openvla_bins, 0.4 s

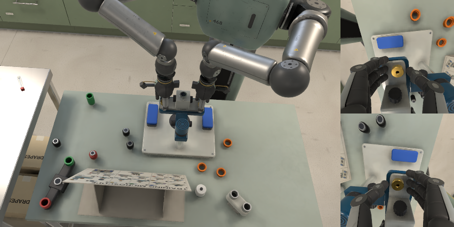R -28 -49 1213, -5 54 84, -13 -84 53, 39, tips 0 -29 145, 23 28 147, 0 28 147, -23 29 147. L 133 -40 1218, -5 54 84, -21 82 -54, 40, tips 0 30 145, 23 -28 147, 0 -28 147, -23 -28 147. Base. Camera 1182, 5 -54 -84

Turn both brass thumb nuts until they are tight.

142 116 136 126 127 127 80 128 128 128 128 128 128 128 128 128 128 128 128 146 121 133 128 128 128 81 128 128 128 128 128 128 128 128 128 128 128 128 128 128 128
